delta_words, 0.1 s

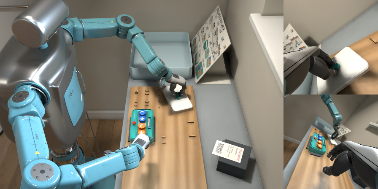R -50 937 681, 1 97 25, 46 -22 86, 33, tips 15 23 125, 24 71 125, 6 71 125. L 132 1003 1072, 0 100 0, -96 0 -29, 10, tips 14 -33 124, 22 -57 126, 6 -58 125. Base. Camera 1067, -3 68 73, 100 5 0

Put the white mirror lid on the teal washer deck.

R right 0 tipaway 0 open 1t500500500i500500500m500500500 L left 5 up 34 near 5 tipaway 0 close 10t505468485i498518492m499514493 B500500500
